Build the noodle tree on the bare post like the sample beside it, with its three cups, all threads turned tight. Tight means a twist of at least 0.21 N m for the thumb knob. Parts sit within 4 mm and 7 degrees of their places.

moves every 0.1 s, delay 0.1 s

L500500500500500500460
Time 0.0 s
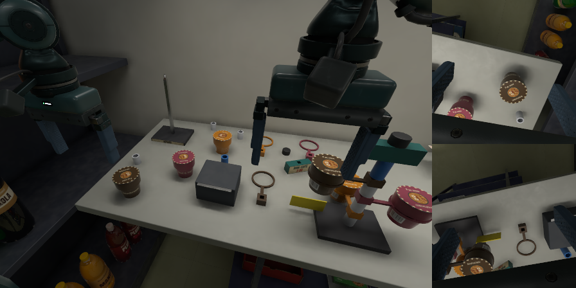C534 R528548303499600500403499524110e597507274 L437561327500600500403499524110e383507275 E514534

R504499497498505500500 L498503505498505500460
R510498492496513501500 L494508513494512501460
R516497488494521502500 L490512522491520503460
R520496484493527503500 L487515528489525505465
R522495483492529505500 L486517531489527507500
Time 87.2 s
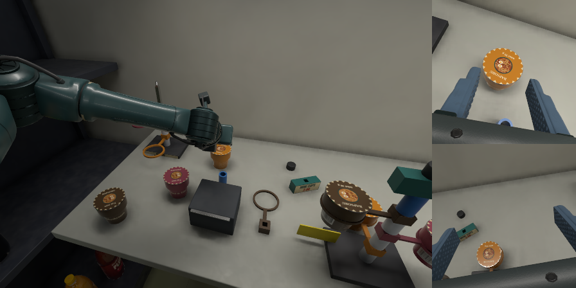C534 R612538317513557581599500484110e634537210 L502585378513564576599500483054e425526320 E514534

L531502456498503500500e527495504
L529504455498503500500e528495503
L526510455498502501500
L524517455498502501500
L520524457498502500500
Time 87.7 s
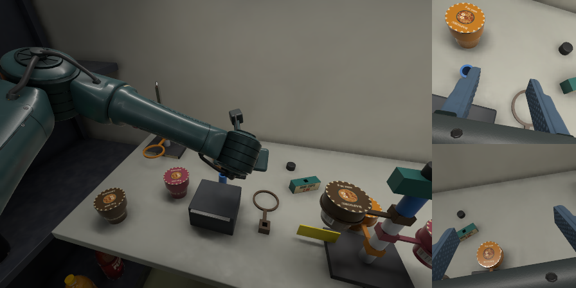C534 R612538317513557581599500484110e634538210 L519588353515566573598501479054e440525322 E514534

L517530459498502500500
L513536462498502501500e532520501
L511538466498502501500e531521499
L508535471
L506527478499501500500
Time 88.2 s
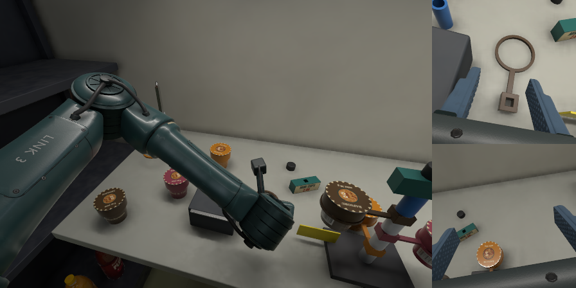C534 R612538317513557581599500484110e634538210 L528605331517569570597501475054e458535323 E514534

L503515487
hold
L500501500
hold
L500501502
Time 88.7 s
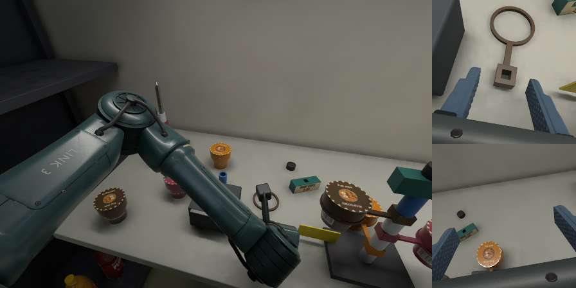C534 R612538317513557581599500484110e634538210 L530612325518569570597500474054e463541323 E514534

L503508509
L507516515
L507520514499500499500
L505518511
L502511506500499500500
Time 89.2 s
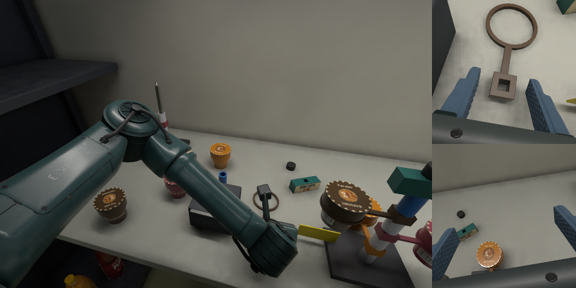C534 R612538317513557581599500484110e634538210 L532619331518570569597500475054e463545323 E514534

L501504501
hold
hold
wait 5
L500500499500500500460
L500500499500500500460
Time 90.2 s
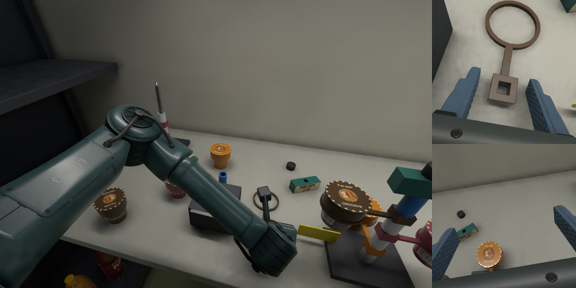C534 R612538317513557581599500484110e634538210 L532621331518570569597500475054e464547323 E514534

L501500500500500500460
L500500500500500500460
L500500500500500500467
hold
L500493500e501492500
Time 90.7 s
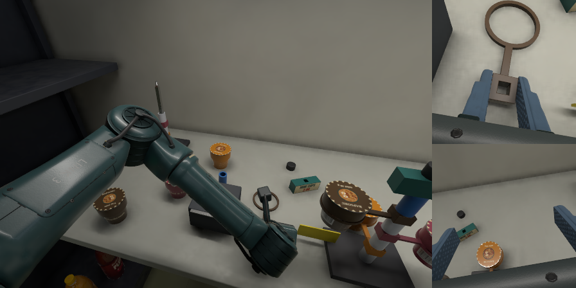C534 R612538317513557581599500484110e634538210 L533621331518570569597500475028e464547323 E514534

L499481500
L496470503
L490462507
L485457509e474468502
L482455511e470467500
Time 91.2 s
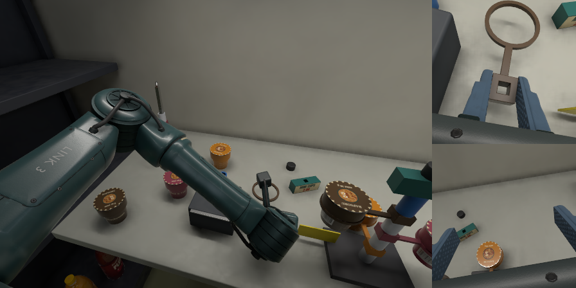C534 R612538317513557581599500484110e634538210 L530609333518570569597500475028e459538323 E514534

L480457512e467471498
L476460515e462474496
L471466518501501500500e458478493
L466471521e453484491
L462479523500500500500e451491489
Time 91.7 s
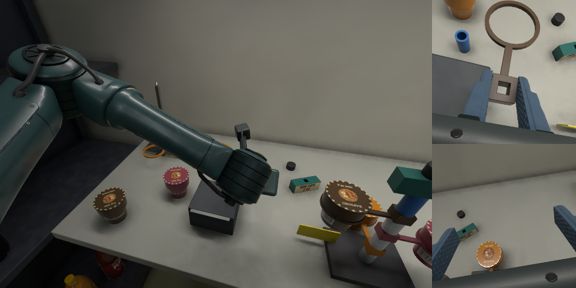C534 R612538317513557581599500484110e634538210 L518586340518570569597500475028e440523322 E514534

L460487525e451497487
L459493526e452503485
L458497527e453506483
L458500526e456507481
L458500526e461509480
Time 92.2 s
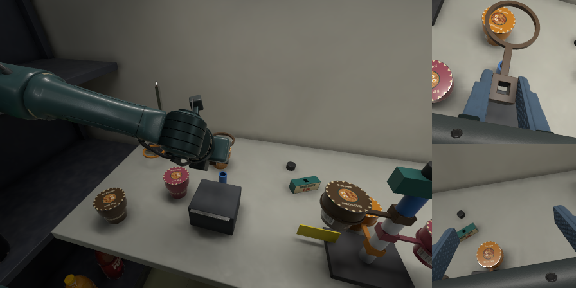C534 R612538317513557581599500484110e634538210 L495580354518570569597500475028e413522314 E514534

L458500526e462509478
L458499527e467510478
L461499525501499499500e473510480
L467500520
L478500513
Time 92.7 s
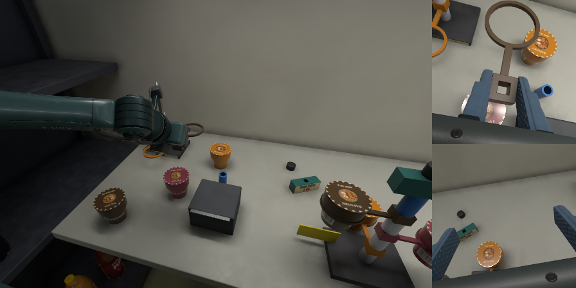C534 R612538317513557581599500484110e634538210 L472580368518570569597500475028e394527302 E514534

L491500506
L499500501
hold
hold
B500501498
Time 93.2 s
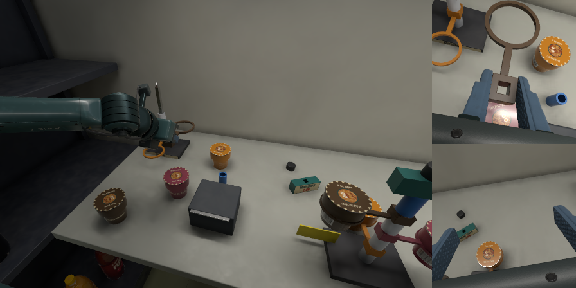C534 R612538317513557581599500484110e634538210 L466580371518570570597500475028e390529299 E514534

B499503491
B498507480
B497511470
B496515461
B495519452
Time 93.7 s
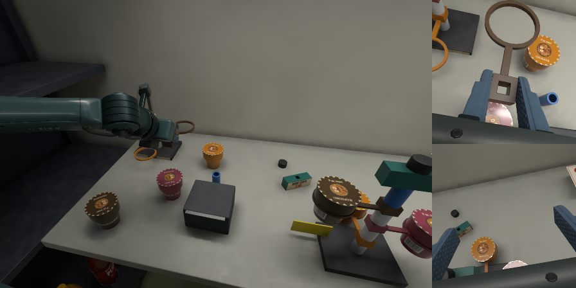C534 R612538317513557581599500484110e635538212 L466580371518570570597500475028e390529298 E514534

B494522445
L500500500500501500500 B493524438
B493525433
B493528427
B493529424
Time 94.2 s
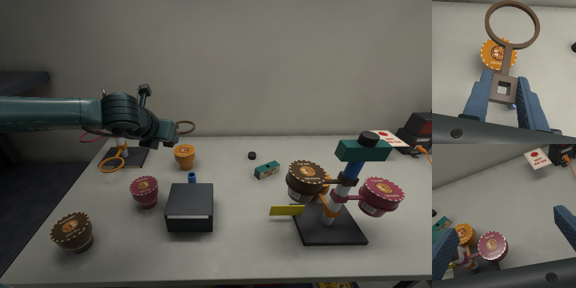C534 R612538317513557581599500484110e635538214 L466580371518570569597500475028e390529297 E514534

L499500500 B493530422
B493530421
B493530422
B493529424
B493528428
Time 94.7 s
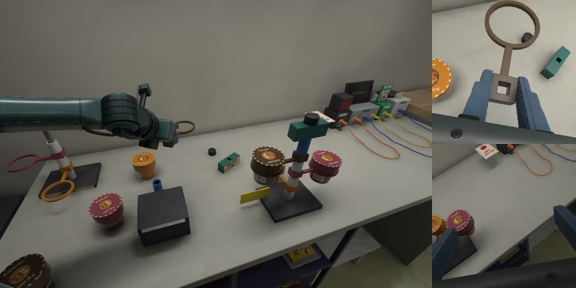C534 R612538317513557581599500484110e636538214 L466580371518570569597500475028e390529296 E514534

B494526433
B495523439
B495520446
B495518454
B496514463
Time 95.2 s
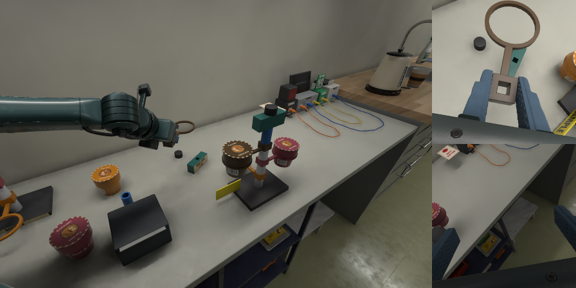C534 R612538317513557581599500484110e635538213 L466580371518570569597500475028e390529298 E514534

B497511472
B498507482
B499503492
hold
hold
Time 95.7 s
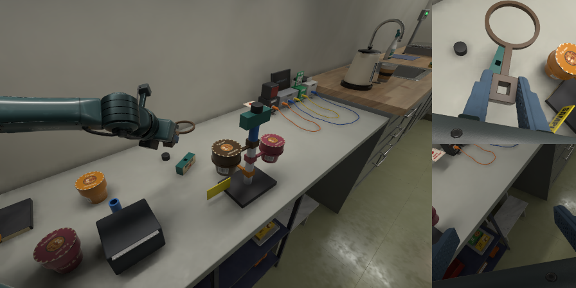C534 R612538317513557581599500484110e634538210 L466580371518570569597500475028e390529299 E514534

E506500
E526502
E553504
E573506
E574505
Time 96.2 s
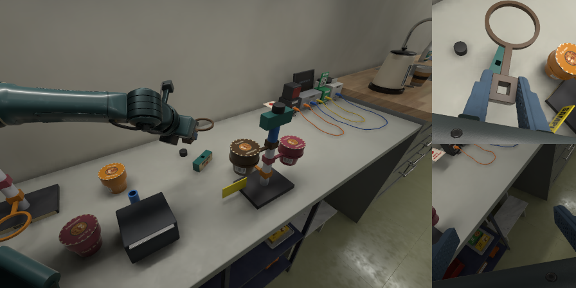C535 R623538301524557579596500471110e630537193 L486580375528570566592500462028e401529314 E522535

E553504
hold
hold
hold
hold
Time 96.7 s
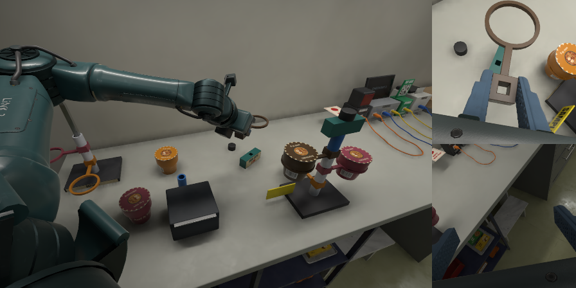C536 R636537272541557571587500450110e619537164 L519580374542570558581500442028e422528334 E535536

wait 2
L488494498500502500500
L474488497500504500500
L464483495500506500500
L458480494500507500500
L455479494500507500500
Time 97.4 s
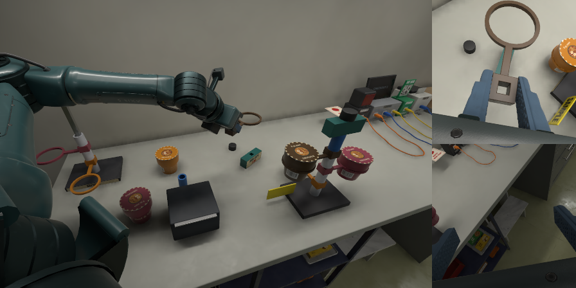C536 R636537272541557571587500450110e619537164 L510575373545570556578500438028e411532328 E535536

L455479495501507500500
L455479495501507500500
L454479494500507501500
L454479494500508501500
L455479495500508500500e487527475
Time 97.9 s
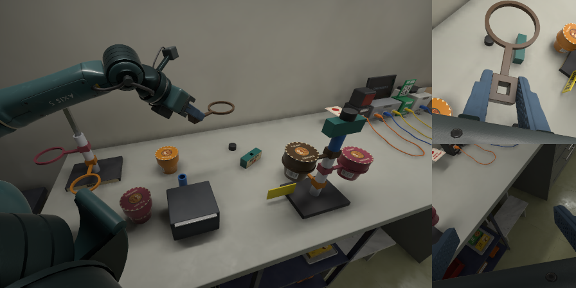C536 R636537272541557571587500450110e619537164 L485563369552569550569500428028e392546309 E535536

L455479495500507500500e492525480
L454479495500507500500e496520485
L454479494500507501500
L453479494500507501500
L454479495500507501500
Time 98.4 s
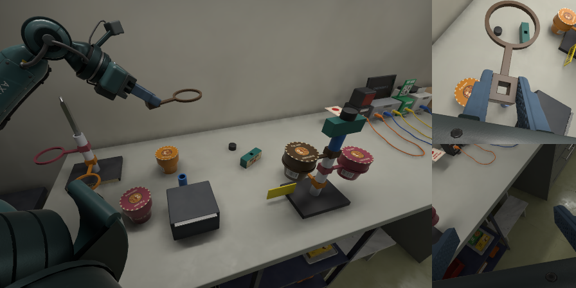C536 R636537272541557571587500450110e619537164 L460552366559569542558500418028e387559298 E535536

L453480495500507501500
L452483495500507500500e501502501
L451487494500507500500
L450493494499508501500e497494496
L450499495499508501500e494489491
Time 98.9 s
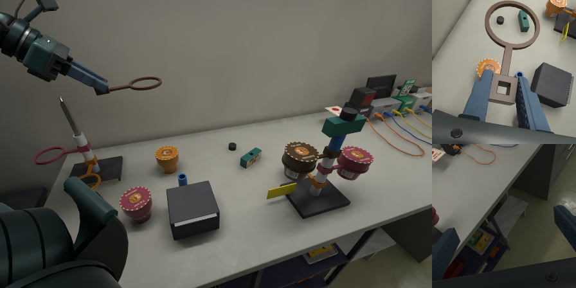C536 R636537272541557571587500450110e619537164 L433542362564569533546500411028e387561296 E535536

L451504495500507501500e493489488
L452509494500507501500e492487486
L460511495500506501500e493487487
L470511497500504500500e494487490
L484507499500502500500
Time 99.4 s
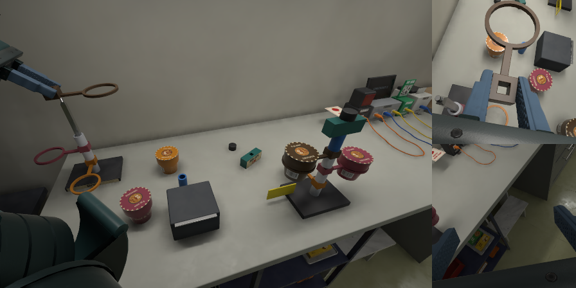C536 R636538272541557571587500450110e619537164 L407545359568569524533500406028e383555290 E535536

hold
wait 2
L500500500
hold
L500500501
hold
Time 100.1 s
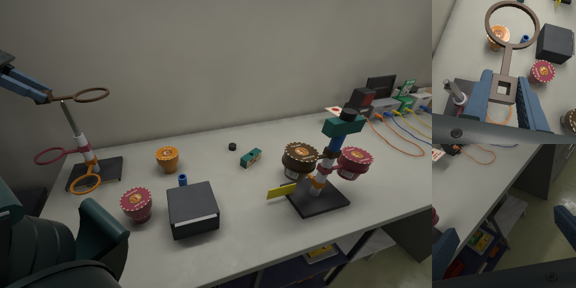C536 R636538272541557571587500450110e619537164 L403547358568569522531500405028e382554288 E535536

hold
hold
L497500510
L494500521500501501500e503485512
L493500526e504479517
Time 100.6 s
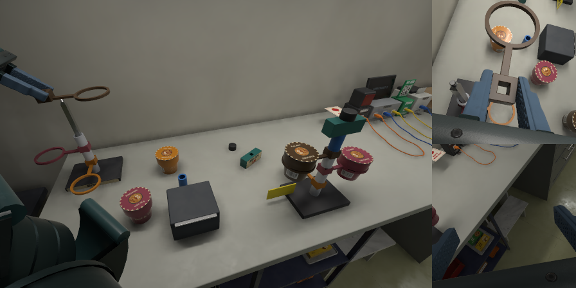C536 R636537272541557571587500450110e619537164 L402547362568570522531500405028e383553290 E535536

L493500527500500501500e506481521
L493500526
L494502523500500501500
L497508514
L499513504
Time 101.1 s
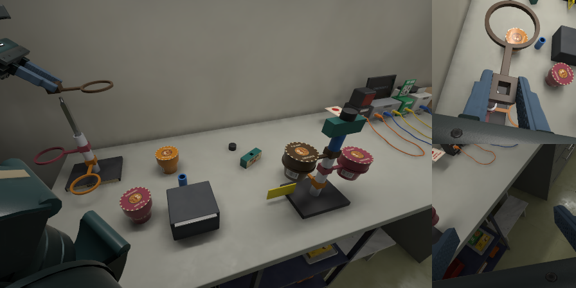C536 R636538272541557571587500450110e619537164 L399548375568571521530500404028e387544301 E535536

L499515499
L500514499
L500509500
hold
L500500500
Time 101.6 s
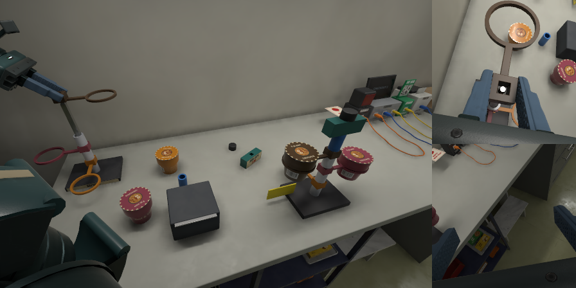C536 R636537272541557571587500450110e619537164 L399554375567571521530500405028e386545298 E535536

hold
L500501500
L500506500
L500512500
L500520500
L500528501
L499535501
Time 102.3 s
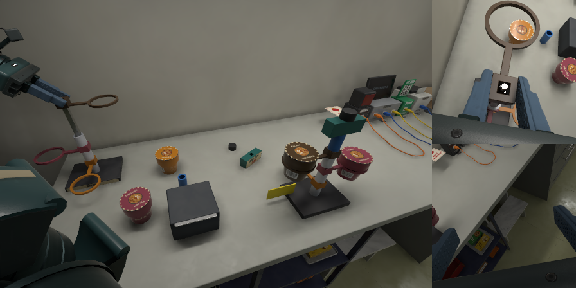C536 R636537272541557571587500450110e618537164 L399560375567571521530500405028e385545296 E535536

L499539501
L499535501e498507493
L499527501500499500500e499508495
L500519501
L500513501500500500500
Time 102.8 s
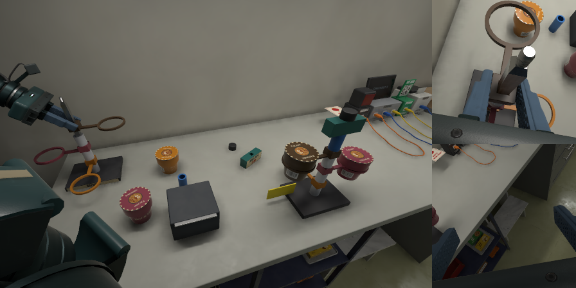C536 R636537272541557571587500450110e619537164 L399578375567571521530500405028e383549292 E535536

L499507501
hold
hold
L500500501500500500527
hold
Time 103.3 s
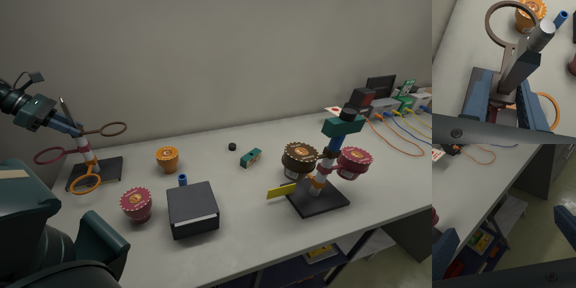C536 R636538272541557571587500450110e618537164 L399581375568571521530500405028e383549292 E535536

hold
hold
hold
hold
L493497498
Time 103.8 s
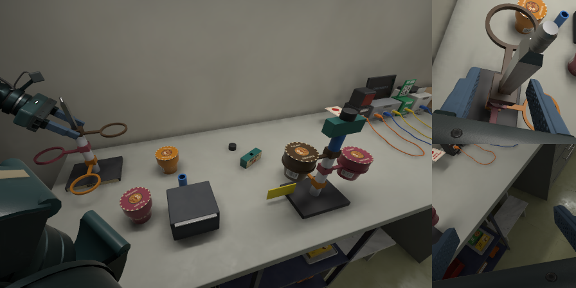C536 R636538272541557571587500450110e619537164 L399581375568571521530500405055e383549292 E535536

L483492495
L476489492
L474488492
L480491494
L492496497
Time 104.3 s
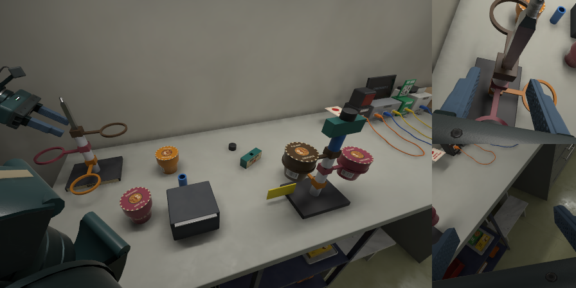C536 R636537272541557571587500450110e619537164 L389577372568571521530499405055e384548293 E535536

L499499500
hold
hold
L501486499501500501484
L503469499501501501500
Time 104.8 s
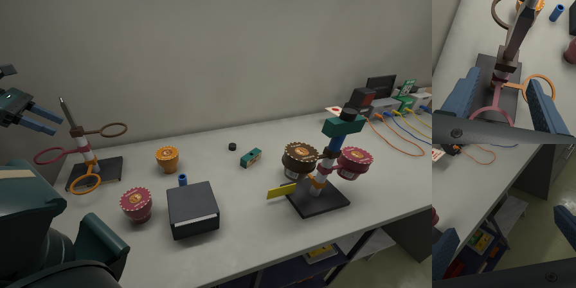C536 R636537272541557571587500450110e619537164 L387575371568571521530500405055e384547294 E535536

L506457499
L508452499500502500500
L514451498500503501500
L521453496499504501500
L532461495499506501500e505490509
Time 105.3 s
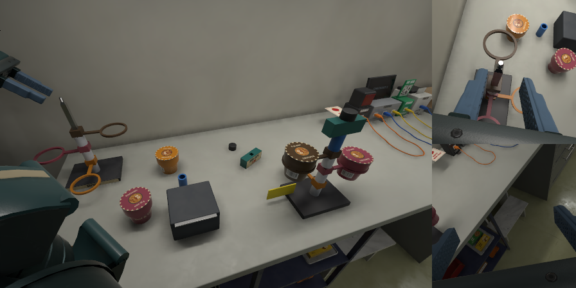C536 R636537272541557571587500450110e619537164 L393550371567572519526501404039e386543298 E535536

Re498497499 L542470495500509502500e502489504
L548482494500510502500
L552492493499511502500
L553497493499511502500
L553500493500511502500
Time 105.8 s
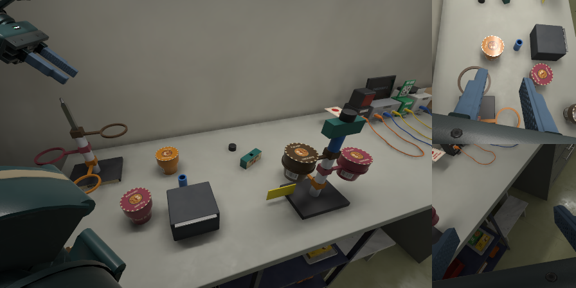C536 R636538272541557571587500450110e618537164 L417540368566575507509500400039e387540301 E535536

L553501493500511502500
L553501494500511502500
L552500494500511502500
L552500494500511501500
L552501494500510501500
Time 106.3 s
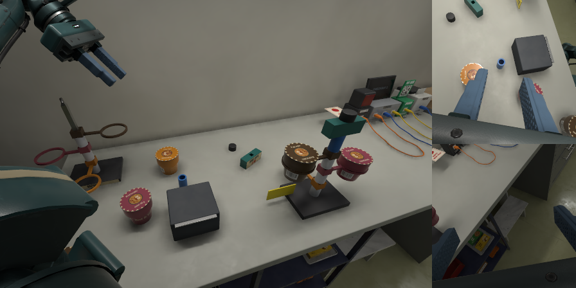C536 R636538272541557571587500450110e618537164 L446540364562578493488500401039e391540308 E535536

L552501494500510502500
L552500493500511502500
L552500494501511502500
L551501494501511502500
L551501494501511502500
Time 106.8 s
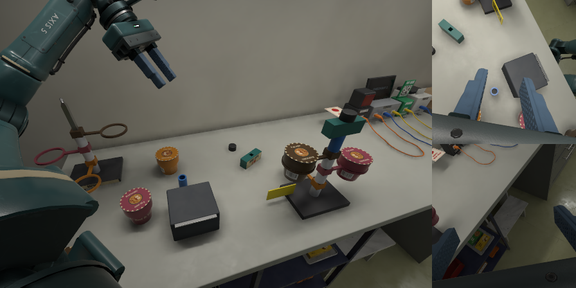C536 R636538272541557571587500450110e618537164 L476540361557580481468500405039e404541323 E535536

L552500495501510502500
L552500494501510502500
L551502494501510502500
L551505495501511502500e542496516
L548513495501510501500e537498512
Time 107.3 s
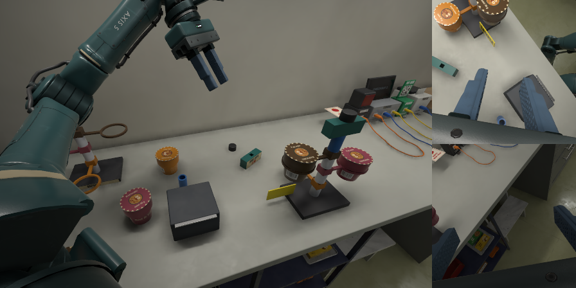C536 R636538272541557571587500450110e618537164 L504541358548583472450500414039e427541337 E535536

L545521496502509501500
L536533497501507501500
L526543498501505501500
L516549499501503500500
L509552499
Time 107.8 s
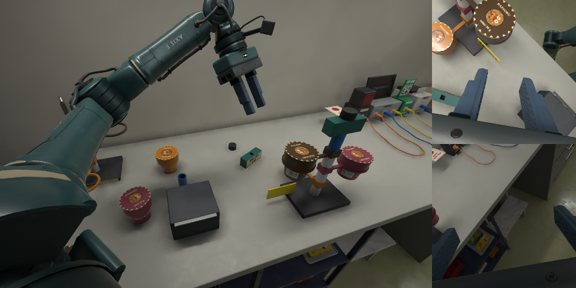C536 R636537272541557571587500450110e618537164 L524557356541585467438500422039e443543342 E535536

L504553500500501500500
L503552500
L504552501
L504552500
L503545500
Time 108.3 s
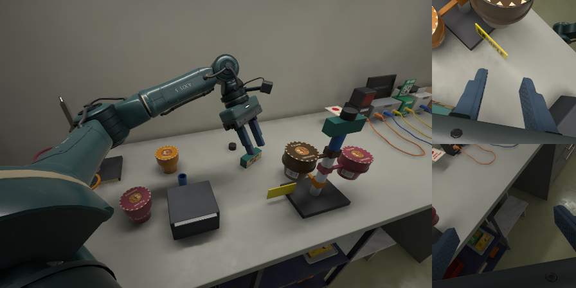C536 R636537272541557571587500450110e618537164 L527586356540585466436500423039e440556340 E535536

L502535500500501500500
L501519500
hold
hold
hold
hold
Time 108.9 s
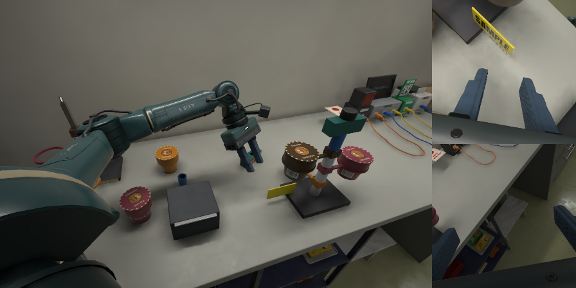C536 R636537272541557571587500450110e618537164 L528599356540585466435500424039e440562339 E535536

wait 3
B500500503
B500500515
B500500531
L500500500 B500500546
B500500557
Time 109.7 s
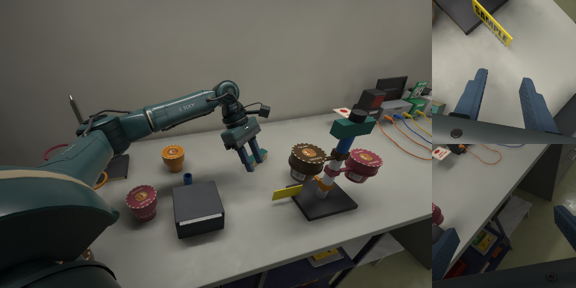C536 R636537272541557571587500450110e618537164 L528599356540585466436500424039e440562339 E535536

L500500500 B500500565
B500501567
B500501565
B499500557
B499500546
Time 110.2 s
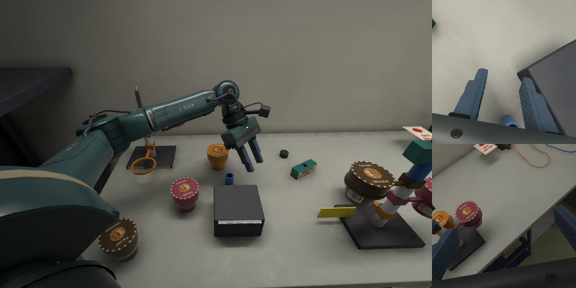C536 R636537272541557571587500450110e619536164 L528599356540585466436500424039e440562339 E535536

B500500533
B500500517
hold
hold
hold
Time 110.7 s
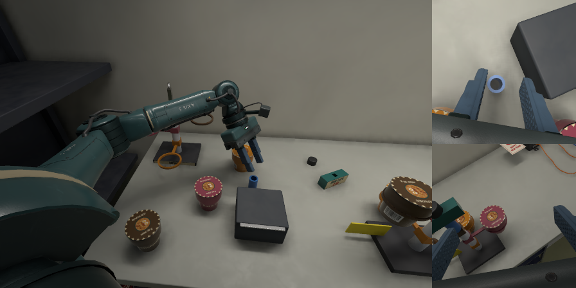C536 R636537272541557571587500450110e619536164 L528599355540585466436500424039e440562339 E535536

hold
hold
hold
L501499500
L501498500
hold
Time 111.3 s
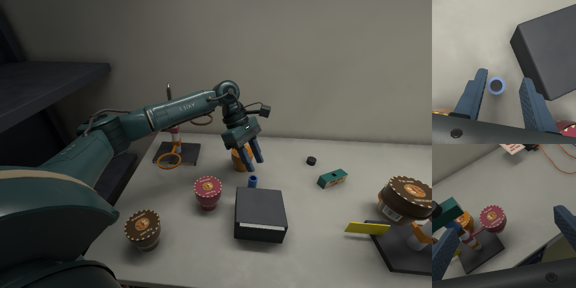C536 R636537272541557571587500450110e618537164 L528599356540585466436500424039e440562339 E535536

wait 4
L500501500
hold
hold
hold
L500507502500499499500
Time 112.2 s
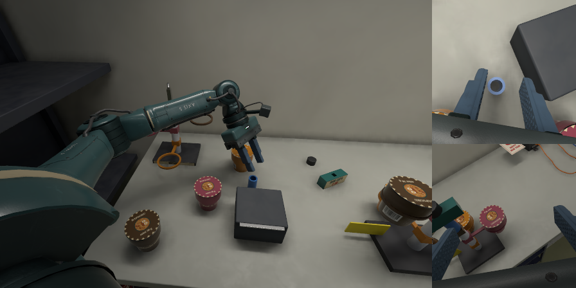C536 R636537272541557571587500450110e618537164 L528598356540585466436500424039e440562339 E535536

L499516505
L499524504
L501528501
L501527500
L500523500
